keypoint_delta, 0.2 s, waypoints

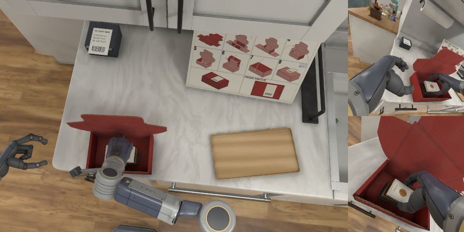R -185 1005 181, 0 100 2, 5 -2 100, 51, tips 15 12 124, 24 78 125, 6 78 125, -10 42 56, -22 42 51. L -408 911 166, 88 47 12, 16 -4 -99, 52, tips 15 -13 124, 24 -80 125, 7 -81 125, -10 -40 66, -22 -39 59. Base. Camera 1990, 0 95 30, 100 -1 0

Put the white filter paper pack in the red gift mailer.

R501517499500500514498500487t501511499i499494499m500494499r500500501l500500500 L500499500500503495499501504t500499500i500499500m500500500r500500500l500500500 B500500500
